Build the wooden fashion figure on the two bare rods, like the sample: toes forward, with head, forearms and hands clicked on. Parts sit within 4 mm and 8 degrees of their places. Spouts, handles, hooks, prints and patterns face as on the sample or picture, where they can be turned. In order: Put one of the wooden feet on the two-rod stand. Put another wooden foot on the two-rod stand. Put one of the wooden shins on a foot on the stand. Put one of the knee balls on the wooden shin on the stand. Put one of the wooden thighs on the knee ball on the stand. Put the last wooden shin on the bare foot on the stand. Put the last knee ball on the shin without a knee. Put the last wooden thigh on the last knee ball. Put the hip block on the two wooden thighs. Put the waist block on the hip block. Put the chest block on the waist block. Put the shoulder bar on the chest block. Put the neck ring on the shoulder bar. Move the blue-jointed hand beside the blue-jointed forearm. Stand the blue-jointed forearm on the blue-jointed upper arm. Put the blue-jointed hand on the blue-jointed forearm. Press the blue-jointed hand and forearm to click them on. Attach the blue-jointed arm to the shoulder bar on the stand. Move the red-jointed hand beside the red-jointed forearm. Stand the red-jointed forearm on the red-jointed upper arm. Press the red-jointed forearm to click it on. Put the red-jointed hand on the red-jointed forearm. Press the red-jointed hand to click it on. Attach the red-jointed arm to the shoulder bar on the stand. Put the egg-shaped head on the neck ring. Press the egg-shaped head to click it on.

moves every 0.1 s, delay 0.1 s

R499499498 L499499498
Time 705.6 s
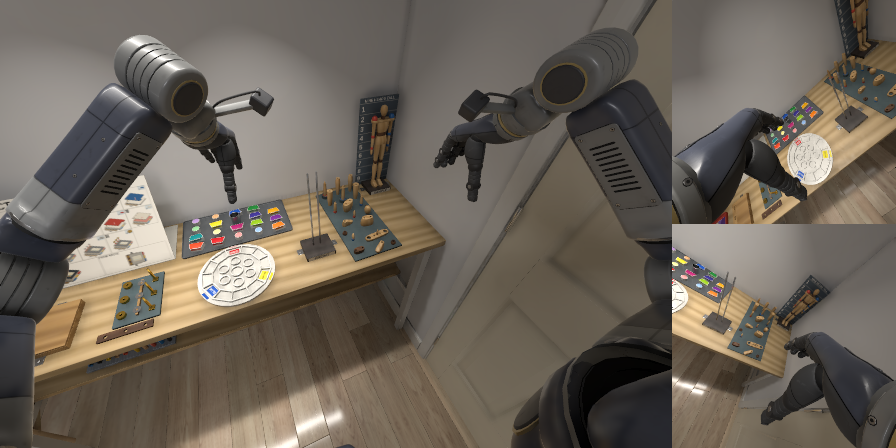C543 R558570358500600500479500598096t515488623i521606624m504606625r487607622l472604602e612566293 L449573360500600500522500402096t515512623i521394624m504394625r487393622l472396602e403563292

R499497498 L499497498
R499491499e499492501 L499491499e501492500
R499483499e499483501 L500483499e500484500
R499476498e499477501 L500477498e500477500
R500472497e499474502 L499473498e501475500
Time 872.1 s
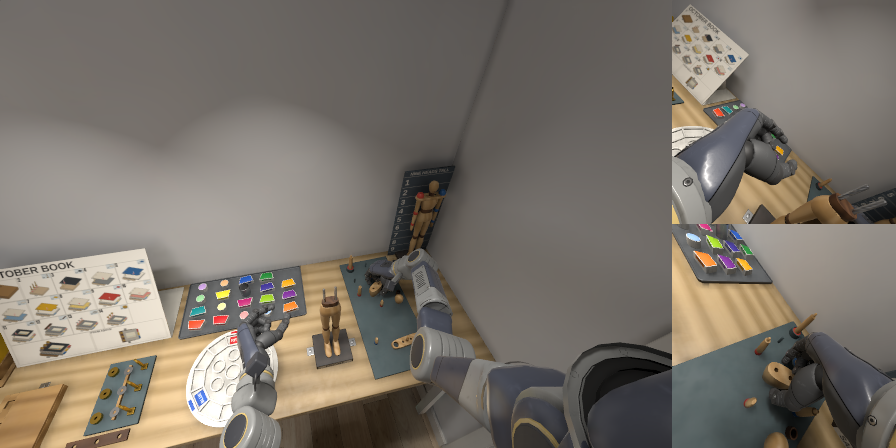C543 R535698380494600494431500572028t515517625i515576626m506543574r490540566l479539560e547624294 L466639324544534583588500453017t515476624i515431626m506457575r490460566l478461560e459624191

Rt500506500i500494500
hold
Ri500494500
Rt500505500i500494500
Rt500505500i500494500
Ri500493500
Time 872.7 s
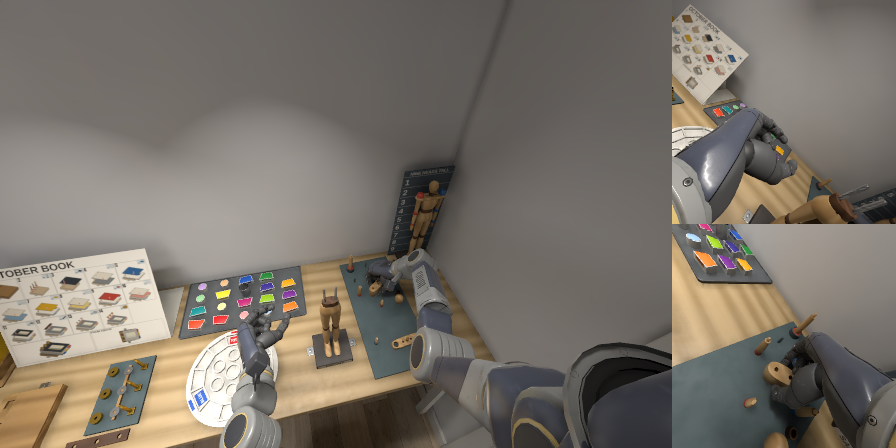C543 R535697380494600494431500572018t515523625i515570626m506543574r490540566l479539560e547624294 L466639324544534583588500453017t515476624i515431626m506457575r490460566l478461560e459624191

Rt500503499i500495499
R500500499t501510498i501489497m500500498r500500498l500500498
Rt501517495i502484494m500500497r500500497
Rt502519495i503483495m500500497l501500497
R499495499t502520495i503483495m500500497r500500497
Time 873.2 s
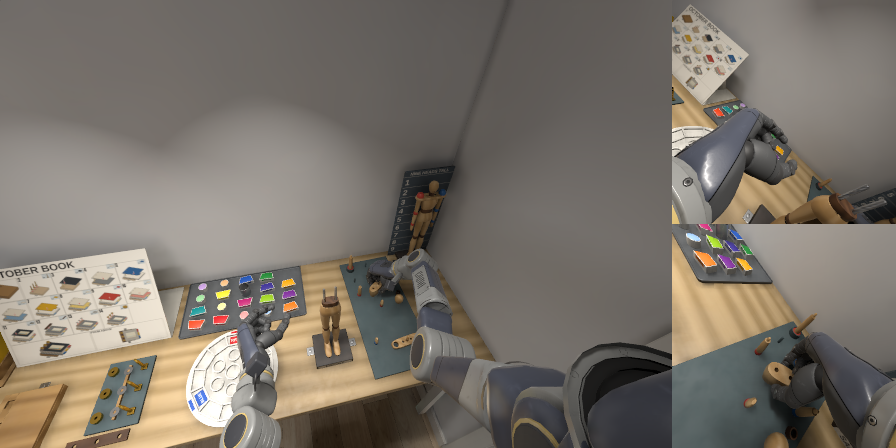C543 R535698380494600494431500572015t515525624i515566625m506544572r490540564l479539558e547624294 L466639324544534583588500453017t515476624i515431626m506457575r490460566l478461560e459624191

R499487499m500500497r500500497l501501497
R498477497500501500500t501519495m500500497
R495467493500503500500i502482494m500500497r500500497l500500498
R490460487500505500500m500500497r500500497l500500498
R486457482500507500500
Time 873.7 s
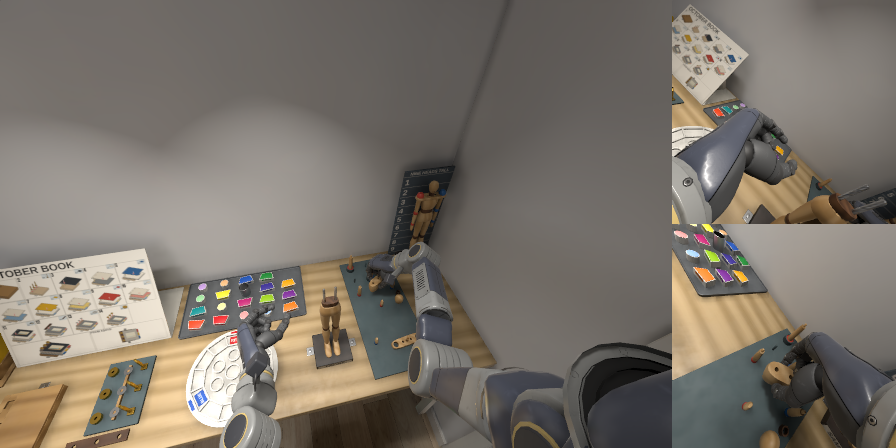C543 R533686378493600495433500574015t515526624i516567626m506544568r491540560l479540554e545627289 L466639324544534583588500453017t515476624i515431626m506457575r490460566l478461560e458624191

R484456480499508500500t502518495m500500497r500501498l500501498
R484455480499508500500
R484455480500508500500
R484456480500509500500m500501498r499501499l500501499
R484456480500509501500
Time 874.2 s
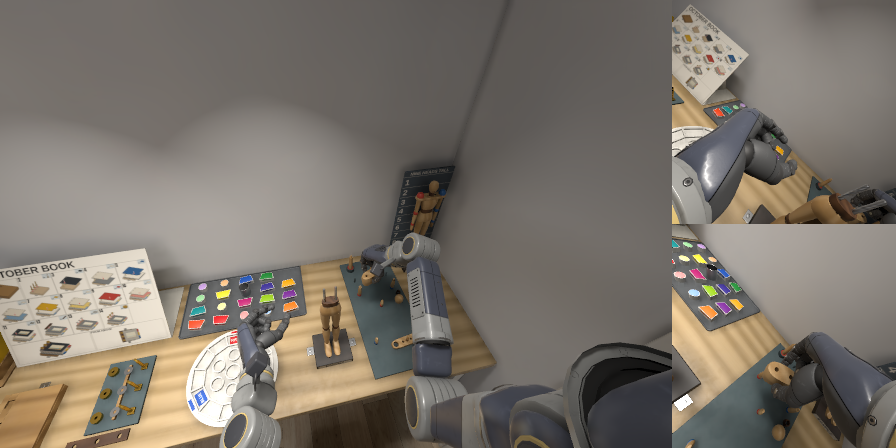C543 R525662368493600496445500584015t515525624i515566625m506544564r491541558l479540552e543632277 L466639324544534583588500453017t515476624i515431626m506457575r490460566l478461560e459624192

R484455480500508501500
R484456479499508500500r500501499l500501499
R484456479499508500500
R484456480500509500500
R484456480500509500500
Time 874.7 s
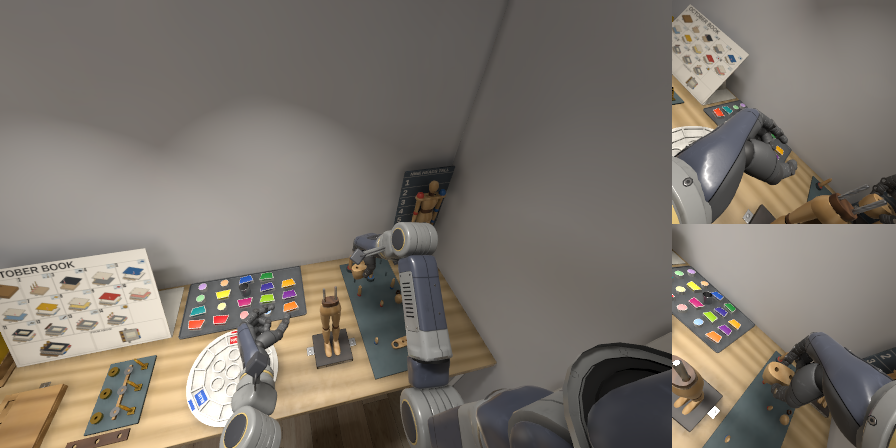C543 R516638357492600497460499591015t515525624i515566625m506545563r490542556l478542551e541633274 L466639324544534583588500453017t515476624i515431626m506457575r490460566l478461560e459625192

R484456480499508500500
R484455480499508500500
R483459479500508500500e480489518
R480466476500507500500
R478477473499505500500
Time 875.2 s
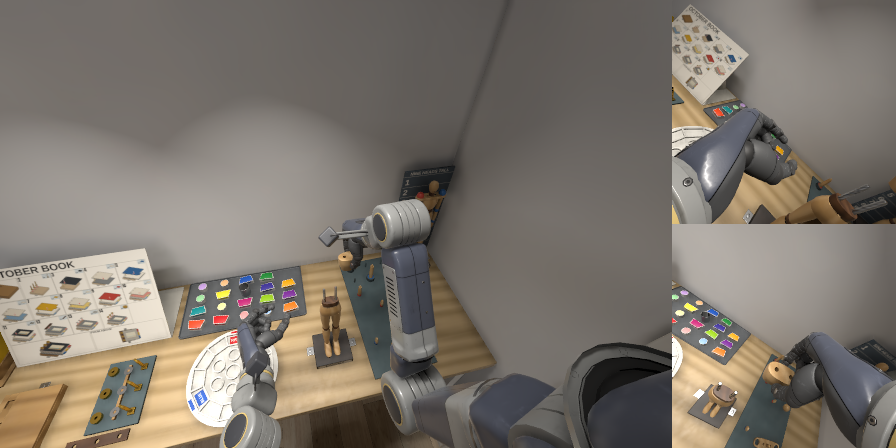C543 R507616346491600499475499597015t515525624i515566625m506545563r490542556l478542551e533629281 L466639324544534583588500453017t515476624i515431626m506457575r490460566l478461560e459624192

R478489471499503500500
R481498474
R486503481
R492503489
hold
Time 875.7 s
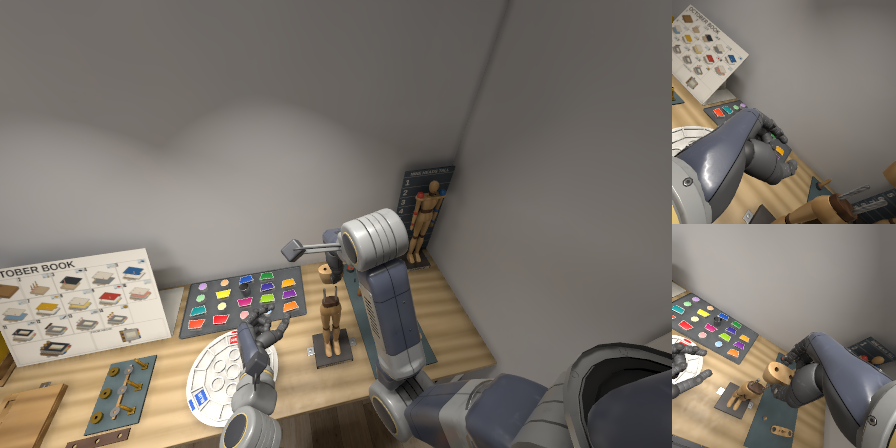C543 R497612334491600498479500598015t515525624i515566625m506545563r490542556l478542551e529628280 L466639324544534583588500453017t515476624i515431626m506457575r490460566l478461560e459625192

R500500499
hold
R500499499
hold
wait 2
R501506499500501500500
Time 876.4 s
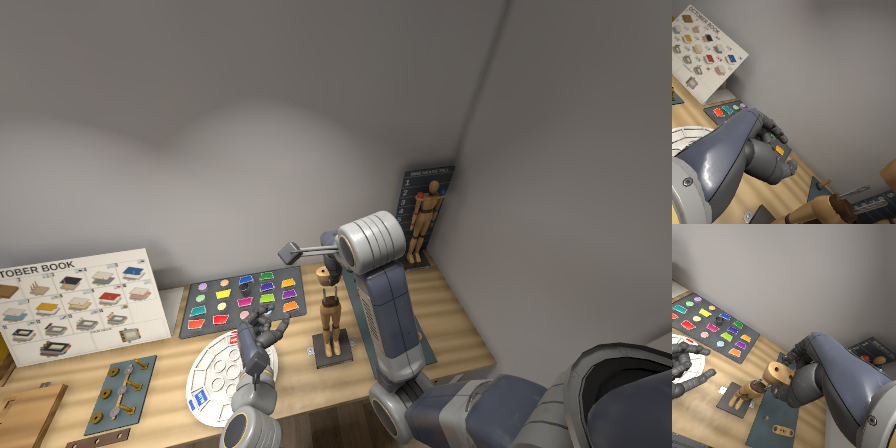C543 R497612333491600498479500598015t515525624i515566625m506545563r490542556l478542551e528629279 L466639324544534583588500453017t515476624i515431626m506457575r490460566l478461560e459625192

R501512498499502499500
R500511498
R500508498
R500506499
R500506499
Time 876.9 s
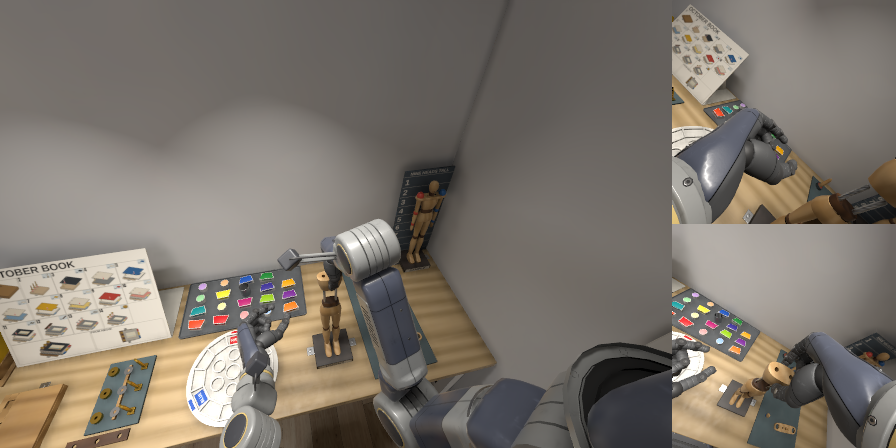C543 R497617333492600497480501598015t515525624i515566625m506545563r490542556l478542551e531630276 L466639324544534583588500453017t515476624i515431626m506457575r490460566l478461560e459625192

R500506499
R501505499
R501503498
hold
R500499499
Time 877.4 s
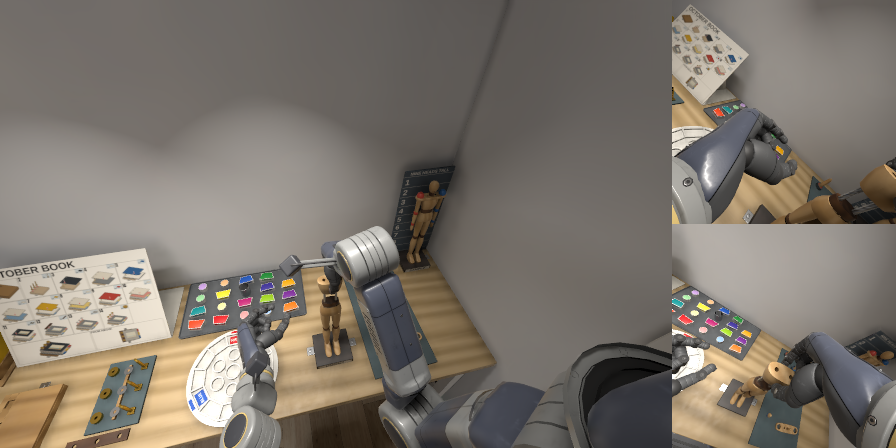C543 R497620333492600497480502598015t515525624i515566625m506545563r490542556l478542551e533632274 L466639324544534583588500453017t515476624i515431626m506457575r490460566l478461560e459625192

hold
R500501499
R500508499
R500515499
R501520498
R501521498
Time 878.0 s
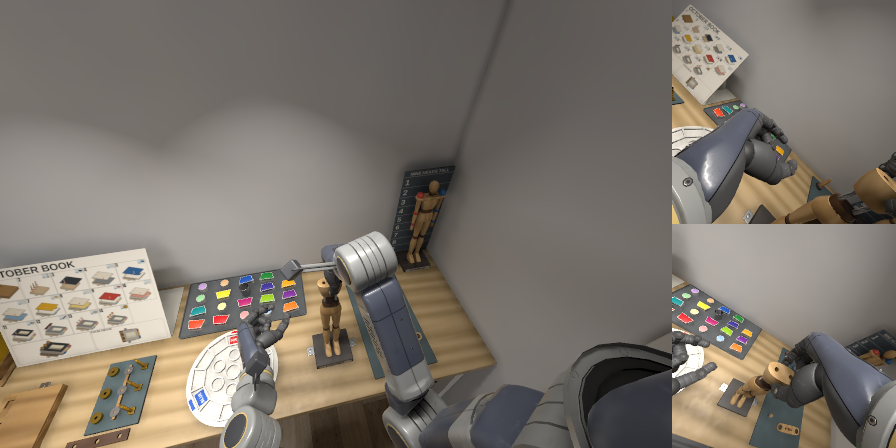C543 R497623333492600497480501598015t515525624i515566625m506545563r490542556l478542551e535633271 L466639324544534583588500453017t515476624i515431626m506457575r490460566l478461560e459625192

R500516499
R500509499
R500504499
hold
hold
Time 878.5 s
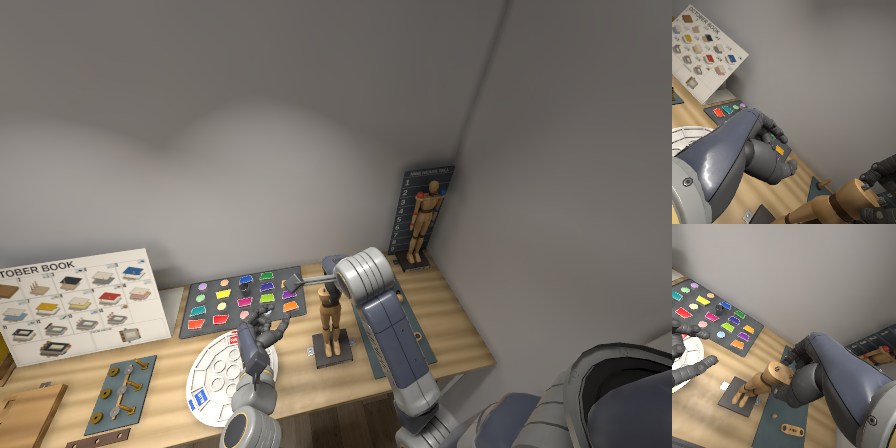C543 R497631333492600497480501598015t515525624i515566625m506545563r490542556l478542551e539635265 L466639324544534583588500453017t515476624i515431626m506457575r490460566l478461560e459625192

Rt502514497i502487497r500501500
Rt501505499i501496499
Rt500499500i500501500r500499500
Rt500498500i500502500r500499500
Rt500497500i500503500
Rt500496500i500504500
Rt500496500i500505500m500499505r500500503l500498504
Rm500498507r500499503l500499503
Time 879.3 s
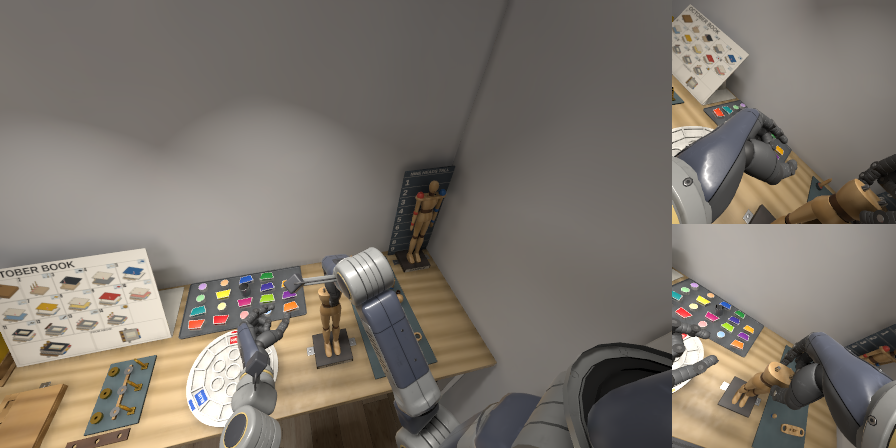C543 R497631333492600497480501598022t515521625i515571626m506545563r490542556l478542551e539635265 L466639324544534583588500453017t515476624i515431626m506457575r490460566l478461560e459625192

Rt500499500m500499509r500499507l501498506
Rm500500506l500499502
R501499499m500501504l501498503
R507495500r500500502l501499503
R516492501r500500502
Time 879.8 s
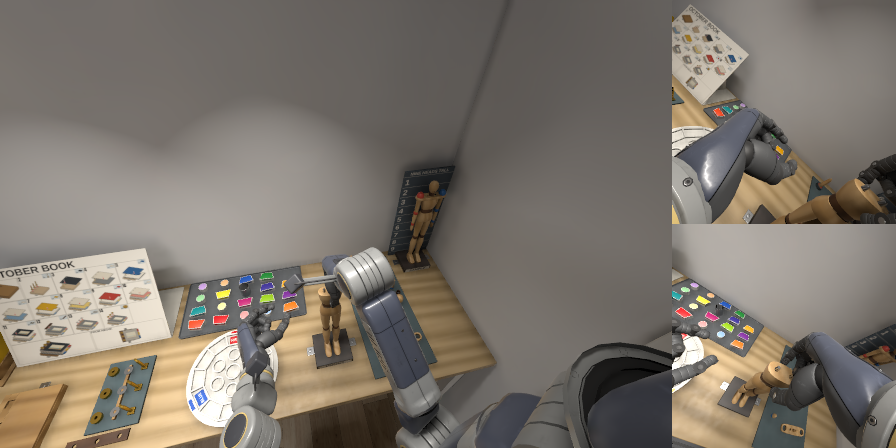C543 R497631333492600497480501598025t515519625i515574626m506543573r490541563l479539556e539635265 L466639324544534583588500453017t515476624i515431626m506457575r490460566l478461560e459625192

R527490501m500500501l500500502
R536494502r500500502
R539511502500499501500l500500501
R537528501500497502500
R536537501500497502500
